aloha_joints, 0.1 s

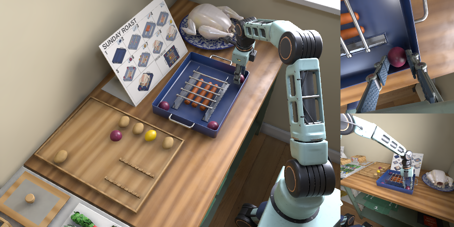R joints 56 44 8 80 -14 52 -43, 401 -486 63, 0 -13 -99, 2 -99 13, 42. Torso joints 352. Base. Camera 130 609 1148, 31 -55 -78, -87 -49 0
[0.975, 0.763, 0.148, 1.396, -0.237, 0.903, -0.751, 0.30, 0.352, 0.000, 0.000, 0.000]

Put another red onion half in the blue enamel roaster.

[0.972, 0.773, 0.145, 1.396, -0.238, 0.893, -0.748, 0.27, 0.352, 0.000, 0.000, 0.000]
